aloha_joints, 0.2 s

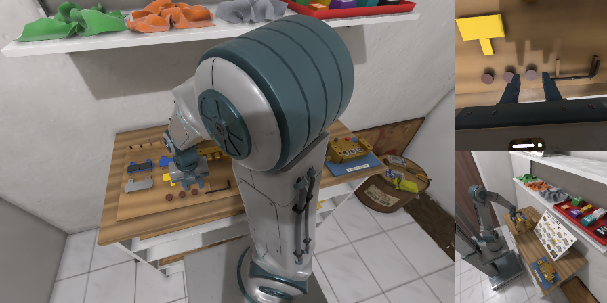R joints -59 8 -34 134 7 39 22, 355 153 53, 0 0 -100, -3 -100 0, 37. Torso joints 461. Base. Head -15 49. Camera -1 130 610, 64 -17 -75, -26 -96 0
[-1.038, 0.142, -0.592, 2.342, 0.122, 0.686, 0.387, 0.34, 0.461, 0.000, 0.000, 0.000, -0.266, 0.848]

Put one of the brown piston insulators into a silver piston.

[-1.035, 0.144, -0.591, 2.344, 0.131, 0.681, 0.381, 0.34, 0.462, 0.000, 0.000, 0.000, -0.263, 0.848]
